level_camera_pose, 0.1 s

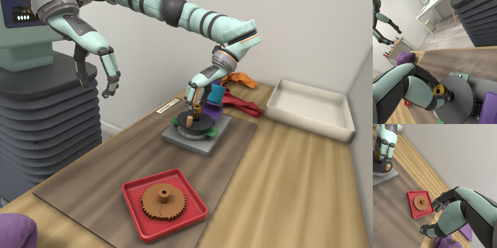R -138 169 378, 0 100 0, 90 0 -43, 40, tips 12 13 105, 18 66 106, 4 66 105. L 60 270 539, 0 100 0, 81 0 58, 22, tips 21 -21 104, 16 -58 106, 3 -54 105. Base. Camera 1141, 6 52 85, 99 -11 0
R466542344500600500590500457040t500500500i500500500m500500500 L515568385500600500581500558022t500500500i500500500m500500500 B500500500

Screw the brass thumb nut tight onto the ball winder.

R465542345500600500590500457040 L515568385500600500582500558026t499502500i500499500m500497500
